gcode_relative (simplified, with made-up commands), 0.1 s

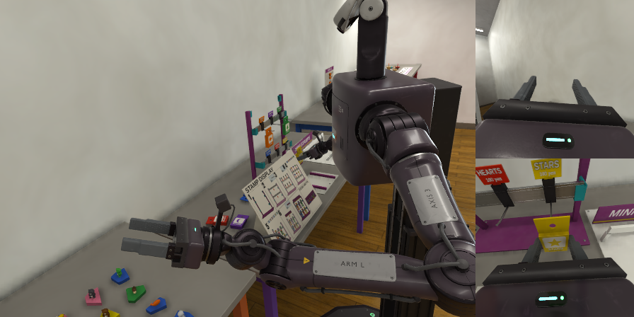R 133 -759 84, 73 -48 -48, -54 -84 0, 52. L 604 415 483, 92 14 37, 22 -96 -17, 74. Base. Camera 372 872 800, 6 -92 -39, -99 -2 -11

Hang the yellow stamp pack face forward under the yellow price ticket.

T1 G91 G1 X3.8 Y-1.0 Z-0.3 A-0.4 B-0.9 C0.0 S51.3
